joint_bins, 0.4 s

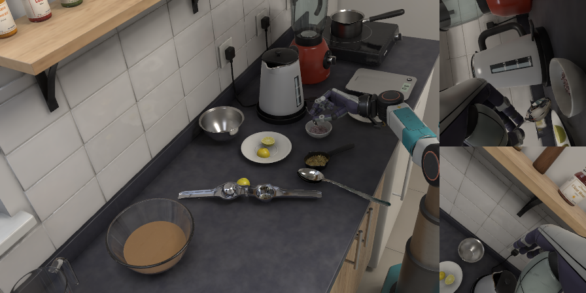R joints 95 10 -66 107 63 -113 84, 445 78 528, 0 0 -100, 100 0 0, 93, tips 15 -10 122, 21 103 119, 4 105 123, -13 105 119, -28 102 98. L joints -4 13 -53 100 -79 -60 28, 411 50 105, 68 62 -38, -73 62 -29, 2, tips 15 -38 121, 24 -55 121, 6 -54 123, -8 -29 66, -17 -31 59. Torso joints 654. Camera 7 1101 894, 47 -63 -62, -85 -52 -11

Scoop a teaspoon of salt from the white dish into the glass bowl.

128 128 128 128 128 128 128 255 128 128 128 128 128 128 128 128 128 128 128 128 128 128 128 132 131 125 114 121 134 144 0 128 125 126 128 130 127 128 129 127 129 128 127 128 128 126 128
